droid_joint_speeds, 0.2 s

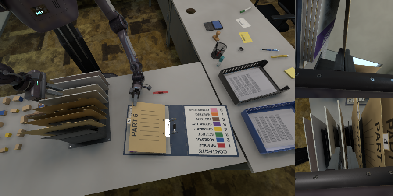R joints 102 50 -100 102 -69 22 81, 491 -138 1087, -2 39 -92, 91 -38 -18, 13. L joints 15 18 -29 45 -12 44 -62, 609 148 819, 81 -58 2, 12 19 97, 1. Torso joints 820. Base. Camera 982 62 1616, -41 20 -89, 52 85 -5

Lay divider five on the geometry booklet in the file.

[0.02, 0.13, -0.29, 0.24, 0.15, -0.21, -0.06, 0.88, 0.00, 0.00, 0.00, 0.01, 0.00, -0.01, 0.00, 1.00, -0.002, 0.000, 0.000, 0.00]
